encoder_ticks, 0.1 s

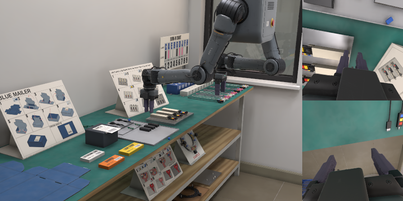R joints -29 -10 16 125 -10 -95 -9, 250 -300 911, 0 0 -100, 0 -100 0, 94. L joints 17 -2 -9 69 -17 -87 115, 518 148 857, 0 0 -100, 100 -2 0, 22. Torso joints 586. Base. Camera -551 2058 1476, 47 -85 -25, -87 -49 1
1719,1930,2234,3473,1932,970,1945,94,2247,2024,1946,2838,1852,1059,3361,22,586,0,0,2048

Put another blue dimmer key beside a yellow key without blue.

1720,1931,2234,3472,1932,969,1945,94,2301,2028,1980,2762,1959,1083,3450,22,586,0,0,2048
